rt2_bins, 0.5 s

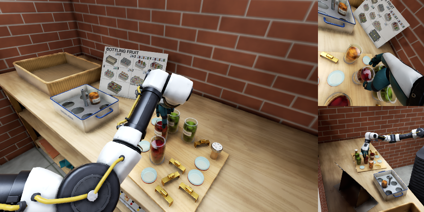R 508 -575 122, 0 0 -100, 95 30 0, 58, tips 15 12 124, 24 84 125, 7 85 125, -10 40 66, -21 39 59. Base. Camera 15 -603 525, 82 7 -56, 11 -99 4

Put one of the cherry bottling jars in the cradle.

0 128 128 114 128 128 128 90 128 128 128 128 128 128 128 128 128 128 128 128 128 128 128 128 128 128
